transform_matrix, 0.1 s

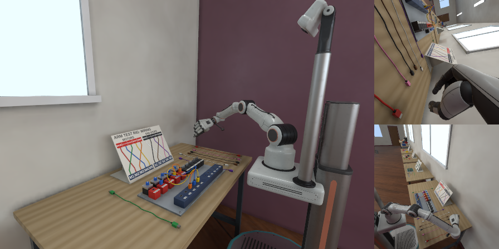R 772 -318 131, 69 12 -71, 3 98 20, 9, tips 21 45 177, 27 88 178, 5 62 106, -14 57 94, -30 56 84. Base. Camera 1 1069 533, 52 -83 -19, -85 -53 2
matrix: -0.724 0.034 0.689 0.772 0.164 0.979 0.123 -0.318 -0.670 0.202 -0.714 0.131; gripper: 0.009; thumb: 0.021 0.045 0.177; index: 0.027 0.088 0.178; middle: 0.005 0.062 0.106; ring: -0.014 0.057 0.094; little: -0.030 0.056 0.084
base: 0.000 0.000 0.000

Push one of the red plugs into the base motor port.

matrix: -0.613 0.018 0.790 0.815 0.116 0.991 0.068 -0.348 -0.782 0.134 -0.609 0.127; thumb: 0.021 0.044 0.176; middle: 0.004 0.062 0.106; ring: -0.014 0.057 0.093
